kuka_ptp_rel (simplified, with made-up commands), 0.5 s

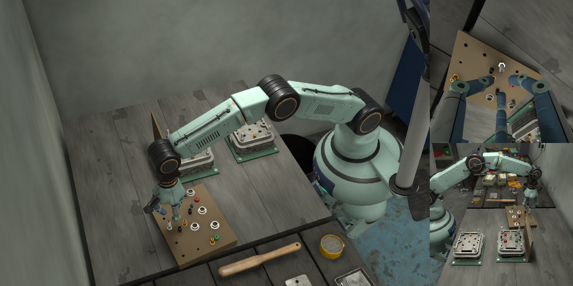R joints -6 46 54 -1 72 91, 628 68 111, -2 1 -100, 9 -100 -1, 30, tips 0 -23 147, 20 11 146, -20 12 147. Torso joints 238. Base. Camera 791 884 1287, -24 -64 -73, -94 34 1

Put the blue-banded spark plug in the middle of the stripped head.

PTP_REL {A1 -0.68, A2 3.10, A3 -5.09, A4 -0.25, A5 1.80, A6 -0.77}
GRIP(30.0)
